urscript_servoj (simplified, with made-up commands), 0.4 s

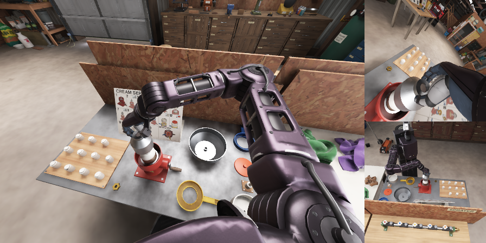R joints 93 31 -91 122 71 -59 38, 411 53 307, 0 0 -100, 50 86 0, 36, tips 13 14 104, 20 62 105, 5 63 105, -8 36 47, -19 35 43. Torso joints 692. Base. Head -18 50. Camera 125 -25 679, 61 -20 -77, -31 -95 0
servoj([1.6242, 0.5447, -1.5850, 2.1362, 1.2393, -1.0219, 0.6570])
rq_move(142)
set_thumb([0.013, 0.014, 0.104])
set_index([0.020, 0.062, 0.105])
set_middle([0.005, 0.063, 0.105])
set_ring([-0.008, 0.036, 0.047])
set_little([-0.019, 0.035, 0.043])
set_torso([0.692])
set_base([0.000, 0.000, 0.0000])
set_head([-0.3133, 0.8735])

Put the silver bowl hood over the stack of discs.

servoj([1.5677, 0.5445, -1.6170, 2.1547, 1.1334, -1.0105, 0.6885])
rq_move(190)
set_thumb([0.014, 0.029, 0.102])
set_index([0.019, 0.055, 0.104])
set_middle([0.005, 0.055, 0.103])
set_little([-0.018, 0.035, 0.043])
set_base([0.000, 0.000, -0.0001])
